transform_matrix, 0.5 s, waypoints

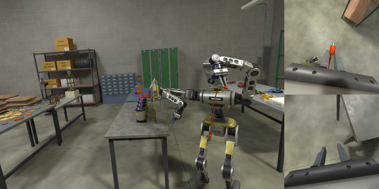R 363 -322 904, 25 -44 -86, -87 -50 0, 36. L 405 113 1278, 32 38 -87, 77 -64 0, 15. Base. Camera 1639 316 1500, -79 -58 -21, -58 81 -7
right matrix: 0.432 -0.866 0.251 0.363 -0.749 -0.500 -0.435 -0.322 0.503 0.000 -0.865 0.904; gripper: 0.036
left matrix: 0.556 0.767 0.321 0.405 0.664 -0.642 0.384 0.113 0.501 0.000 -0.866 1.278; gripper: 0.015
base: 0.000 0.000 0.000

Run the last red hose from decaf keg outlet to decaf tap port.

right matrix: 0.433 -0.866 0.251 0.363 -0.752 -0.500 -0.429 -0.322 0.498 -0.003 -0.867 0.903
left matrix: 0.560 0.763 0.323 0.406 0.663 -0.646 0.378 0.112 0.497 0.002 -0.868 1.278; gripper: 0.000
base: 0.018 0.000 -0.019
